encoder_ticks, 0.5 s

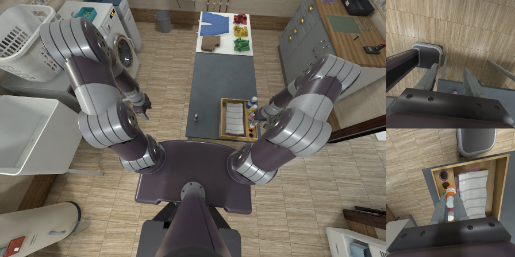R joints 29 26 42 96 0 17 -30, 355 -352 984, -1 1 -100, 0 100 1, 19. L joints 23 14 32 118 -1 16 -113, 325 302 1052, 0 0 -100, 100 -1 0, 60. Torso joints 862. Base. Camera -2 5 1712, 36 3 -93, 9 -100 0
2380,2340,2521,3144,2053,2241,1710,19,2310,2206,2411,3386,2042,2234,763,60,862,0,0,2048

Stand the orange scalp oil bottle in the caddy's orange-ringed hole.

2408,2377,2523,3114,2044,2231,1691,16,2310,2206,2411,3386,2041,2234,763,60,862,0,0,2048
